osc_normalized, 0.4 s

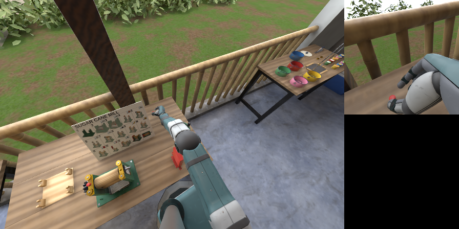R 130 793 804, -46 60 -66, 79 61 0, 15, tips 15 25 124, 15 68 125, 6 43 74. Base. Head 60 57. Camera -25 234 1628, 27 47 -84, 86 -50 0

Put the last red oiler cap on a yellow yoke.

[-0.034, 0.095, -0.169, -0.008, 0.000, 0.009, 0.68, 0.000, 0.000, 0.000, 0.000, 0.000, 0.000, 0.000, 0.000, 0.000, 0.000, 0.000, 0.000, 0.000, 0.000]
